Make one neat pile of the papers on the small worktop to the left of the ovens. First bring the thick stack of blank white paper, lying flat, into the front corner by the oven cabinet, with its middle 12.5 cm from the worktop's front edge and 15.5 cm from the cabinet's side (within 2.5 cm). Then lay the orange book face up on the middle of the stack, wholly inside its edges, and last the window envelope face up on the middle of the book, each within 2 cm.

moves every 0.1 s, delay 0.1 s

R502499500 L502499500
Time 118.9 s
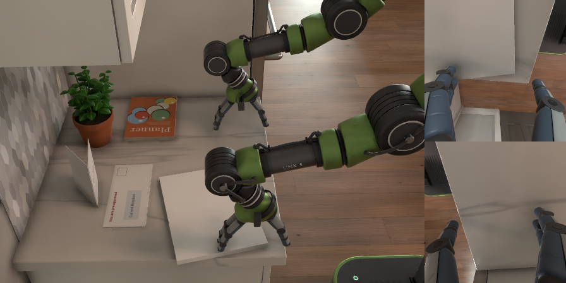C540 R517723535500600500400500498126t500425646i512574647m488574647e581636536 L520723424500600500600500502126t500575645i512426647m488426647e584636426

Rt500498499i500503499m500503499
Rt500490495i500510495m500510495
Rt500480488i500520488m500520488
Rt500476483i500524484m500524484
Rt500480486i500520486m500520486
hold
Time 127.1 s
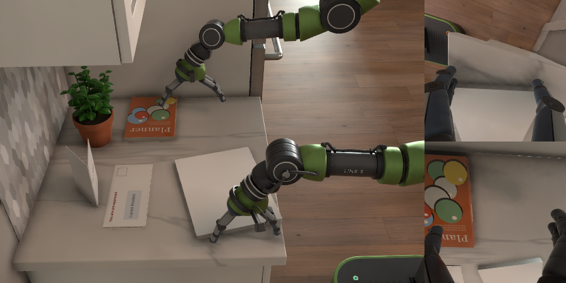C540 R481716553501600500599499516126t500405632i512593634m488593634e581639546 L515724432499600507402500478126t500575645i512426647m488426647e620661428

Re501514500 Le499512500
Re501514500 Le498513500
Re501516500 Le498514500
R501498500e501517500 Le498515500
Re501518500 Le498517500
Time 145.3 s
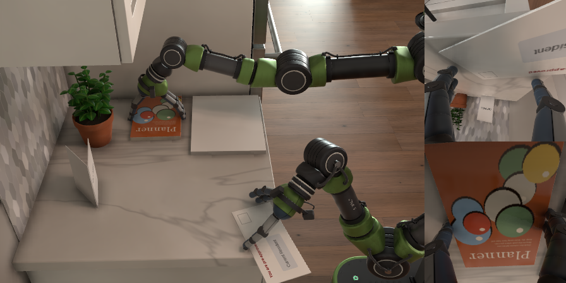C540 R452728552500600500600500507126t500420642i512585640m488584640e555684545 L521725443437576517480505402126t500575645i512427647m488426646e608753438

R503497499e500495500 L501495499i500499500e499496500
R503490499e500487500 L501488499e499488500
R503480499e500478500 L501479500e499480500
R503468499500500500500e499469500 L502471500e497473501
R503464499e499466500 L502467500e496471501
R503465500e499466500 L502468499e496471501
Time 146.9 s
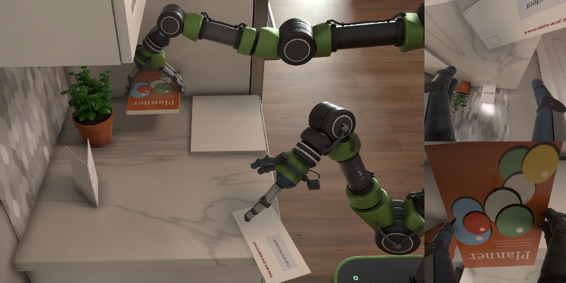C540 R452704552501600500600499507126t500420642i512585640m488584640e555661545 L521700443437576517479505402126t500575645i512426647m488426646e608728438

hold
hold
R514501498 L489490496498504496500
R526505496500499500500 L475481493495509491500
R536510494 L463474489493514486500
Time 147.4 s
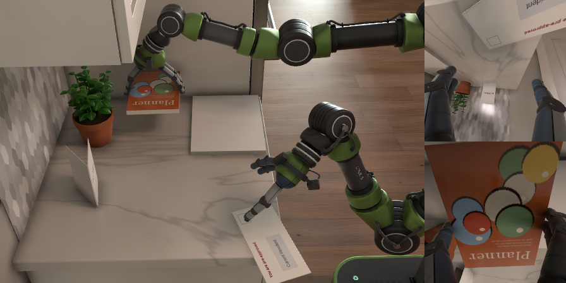C540 R454704551501600500600499507126t500420642i512585640m488584640e557669545 L519699443439577518477505403126t500575645i512426647m488426646e602725438

R542511493500498500500 L458472485491519483500
R547512492 L460473481489523481500
R551513492500498499500 L471481476488527480500
R552513492500498499500 L484492474488529481500
R552513492500497499500 L498504472489530482500
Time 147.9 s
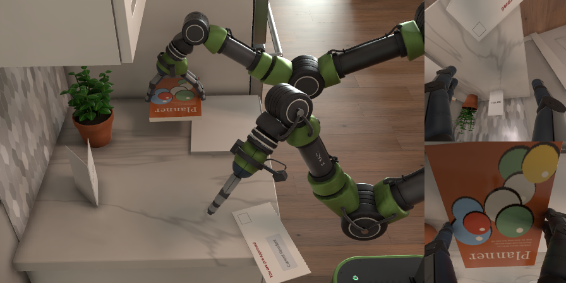C540 R472710549500600500600500509126t500420642i512585640m488584640e568695544 L503690436469593520449501414126t500575645i512426647m488426646e579706434

R551513491500497499500 L508513472489530484500
R550513491 L519522472489530485500
R549513492500498499500 L528530474490529487500
R547513492500498499500 L537536478491525491500
R544512493 L544540483493520495500
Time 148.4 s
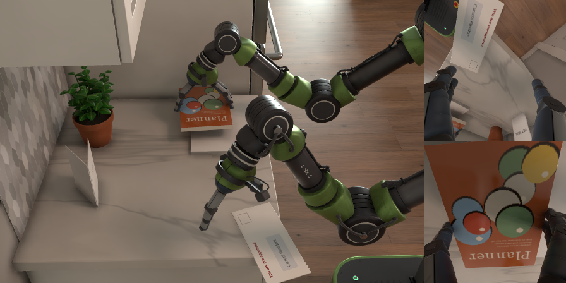C540 R491716546500600500599500512126t500420642i512585640m488584640e580709543 L508697425497599512419505441126t500575645i512426647m488426646e579707428

R539511493 L547542487494516499500
R531509495 L547542490495513501500
R519505497 L545539492496510501500
L539534494497508501500
L528525496498506501500
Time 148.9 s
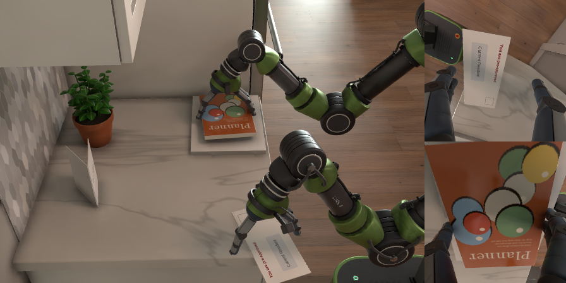C540 R506721544500600500599500514126t500420642i512585640m488584640e591719541 L527714419502600503407503462126t500575645i512426647m488426646e599724426

R501499500 L517515497
hold
L504502499
L502500500
hold
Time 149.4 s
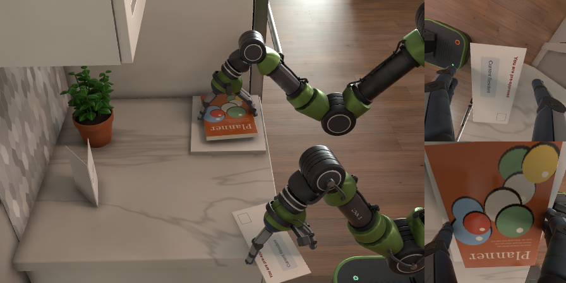C540 R507721544501600500599499514126t500420642i512585640m488584640e591719541 L535721418501600501406501467126t500575645i512426647m488426646e609729425

hold
hold
hold
R500499500
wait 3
R500503500 L499509502
R500507500 L497519504
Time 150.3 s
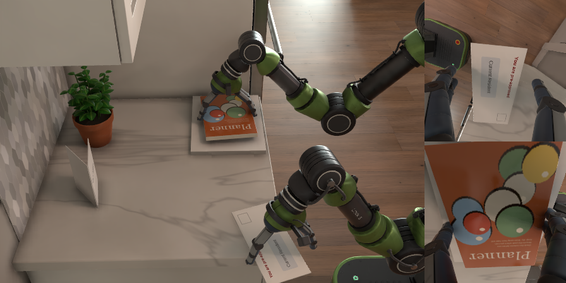C540 R507721544501600500599499514126t500420642i512585640m488584640e591719541 L535722418501600501406501467126t500575645i512426647m488426646e609729426

R501510500 L497524504
R501508500 L499520503
R501505500 L501513501
L501508500
hold
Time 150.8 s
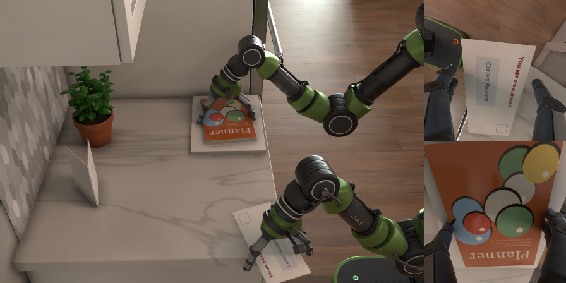C540 R506725544501600500599499514126t500420642i512585640m488584640e592721541 L534730419501600501406502467126t500575645i512426647m488426646e614731426

hold
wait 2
R501500500t500516506i500486506m500488505 Lt500491500i500508500m500509500
Rt500501500i500500501m500500501 Lt500488500i500512500m500513500
Rt500498499i500502499m500502499 Lt500488500i500511500m500512500
Rt500497498i500502498m500502498 Lt500489500i500510500m500512500
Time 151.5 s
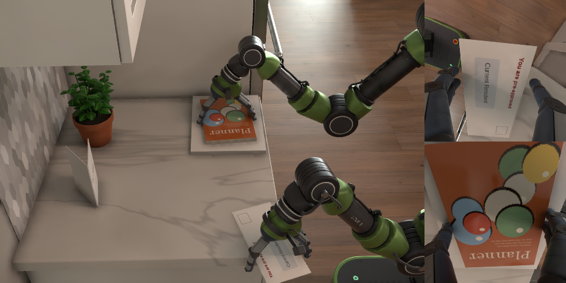C540 R506725544500600500599500514126t500419642i512586640m488585640e593721541 L534730419501600501406501467117t500568646i512433647m488434647e614732426

Rt500497498i500503497m500503497 Lt500489500i500511500m500512500
Rt500492494i500506495m500506495 Lt500489500i500511500m500512500
Rt500491494 Lt500499500i500499500m500501500
Ri500502498m500503498 Lt500496501i500499500m500503501
Lt500493502i500501501m500504502
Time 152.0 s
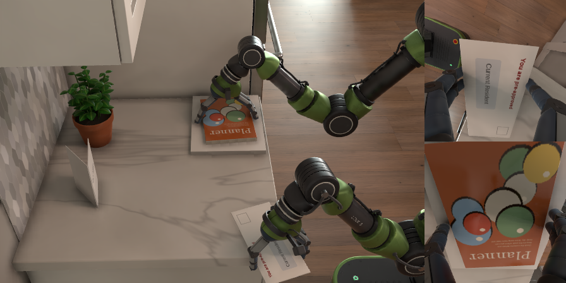C540 R506725544501600500599499514126t500411636i512592635m488591635e592721541 L534730419501600501406501467099t500560645i512443647m488443646e614732426

Li500504500m500506501
Lt500493501i500505501m500508501
hold
hold
hold
R501489500
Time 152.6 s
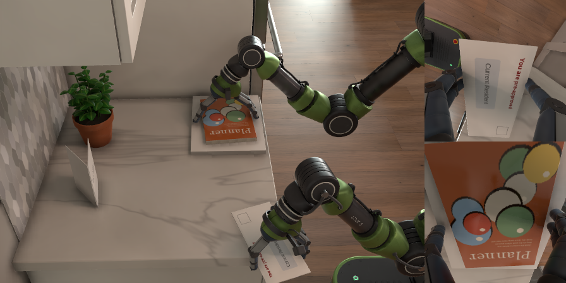C540 R506725544501600500599499514126t500408634i512591635m488592635e592721541 L534730419501600501406501467099t500559646i512442647m488442647e614732426

R500472501
R495454505500497500500
R487444512501494499500
R483439516501491499500
R485437517500491499500
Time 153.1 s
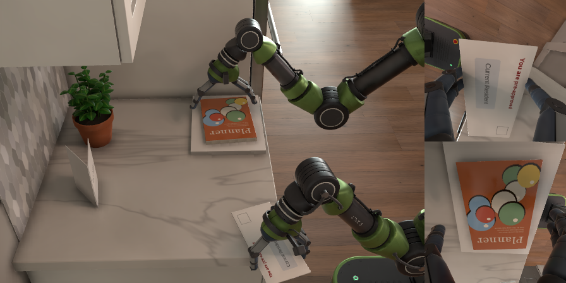C540 R504710546501600501598498518126t500408634i512591635m488592635e585715543 L534730419501600501406501467099t500559646i512442647m488442647e614732426

R496437516498492503500
R510438515496492507500
R529453513496493510500
R546477509496495511500
R558503506496497510500
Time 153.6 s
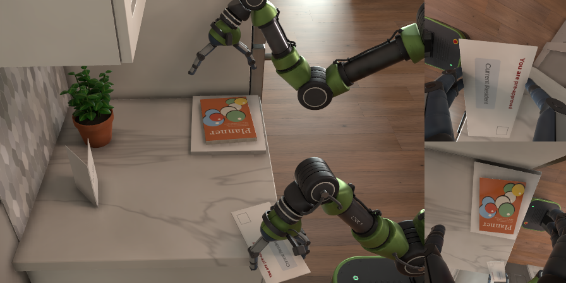C540 R506686552494600497595507530126t500408634i512592635m488592635e574702550 L534730419501600501406501467099t500559646i512442647m488442647e614732426

R563520503497498509500
R563528501498499508500
R562532499498500507500
R559532499498500506500
R555530498497500505500
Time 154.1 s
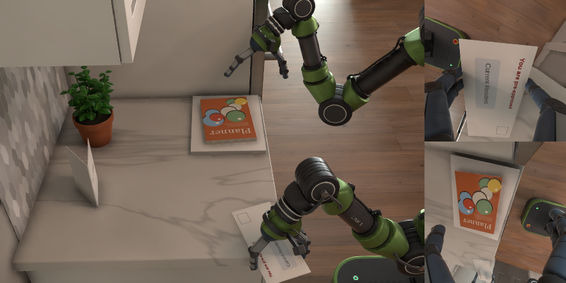C540 R534696554479597493592522531126t500408634i512592635m488592635e598723552 L534730419501600501406501467099t500559646i512442647m488442647e614732426

R545525498498500503500
R532517498498500502500
R518509499
R508504500
hold
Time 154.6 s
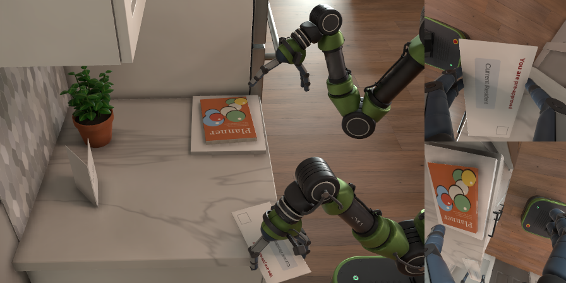C540 R546703553475596491591527531126t500408634i512592635m488592635e612731550 L534730419501600501406501467099t500559646i512442647m488442647e614731426

hold
hold
hold
L501486504
L500474510
L495468528500502500500
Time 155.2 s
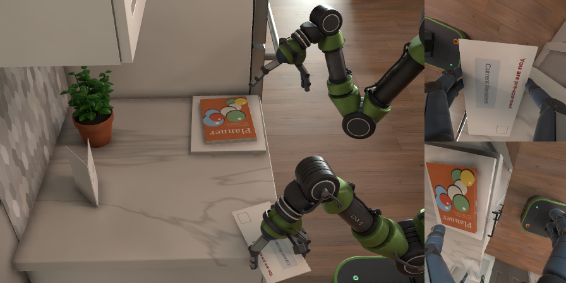C540 R546703553475596491592526531126t500408634i512592635m488592635e612731551 L534728420501600501406501467099t500559646i512442647m488442647e614731426

L491472545500504500500
L487478560500506500500
L486482565500506500500
L486485566500505500500
L486487566500505500500
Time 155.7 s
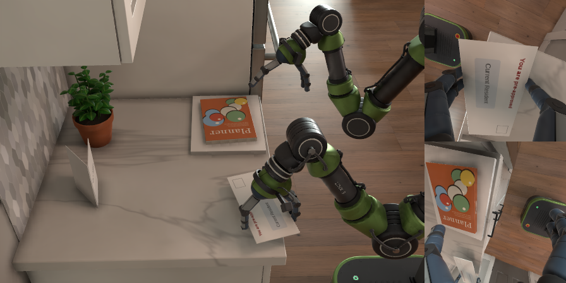C540 R546703553475597491592526531126t500408634i512592635m488592635e612731550 L529718441501600500404501473099t500559646i512442647m488442647e603726434

L486490566500504500500
L486494566500504500500
L486497566501504501500
L485498566501504501500
L485499566501504501500
